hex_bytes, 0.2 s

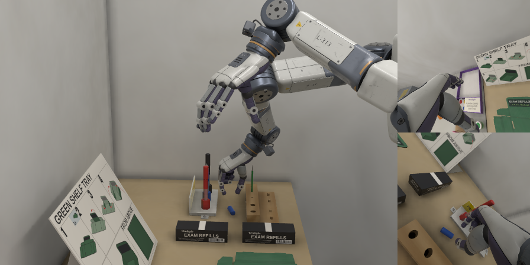R 101 647 1614, -4 100 9, -98 -2 -20, 16, tips 15 25 125, 15 69 126, 6 44 74, -10 40 66, -21 39 59. L 60 267 1032, 0 100 0, 92 0 40, 96, tips 15 12 123, 21 -106 124, 4 -106 125, -13 -107 122, -28 -104 102. Base. Camera 718, 0 27 96, 100 0 0

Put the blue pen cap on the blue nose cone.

82A7FC84F800800800D3E800800800800800800800800800800800800800800800800800800800800800000800800800800800800800800800800800800800800800800800800
